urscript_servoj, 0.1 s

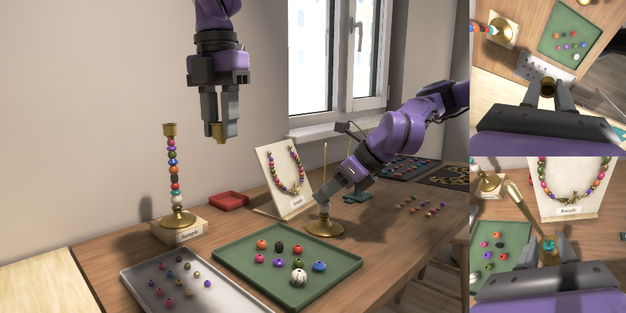R joints 75 25 83 117 -121 -103 -54, 489 0 89, 70 5 -71, 7 -100 0, 38. L joints 148 22 19 87 -7 -82 137, 551 263 268, 0 0 -100, -99 -12 0, 30. Torso joints 760. Base. Camera 192 621 332, 66 -72 -22, -74 -67 -5
servoj([1.3115, 0.4425, 1.4417, 2.0384, -2.1136, -1.7937, -0.9502]) # right
rq_move(153) # right
servoj([2.5830, 0.3766, 0.3252, 1.5150, -0.1136, -1.4243, 2.3965]) # left
rq_move(174) # left
set_torso([0.760])
set_base([0.000, 0.000, 0.0000])

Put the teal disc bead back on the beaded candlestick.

servoj([1.3110, 0.4494, 1.4335, 2.0778, -2.1041, -1.8291, -0.9129]) # right
servoj([2.5846, 0.3767, 0.3251, 1.5162, -0.1135, -1.4245, 2.3970]) # left
rq_move(255) # left
set_base([0.000, 0.000, -0.0003])
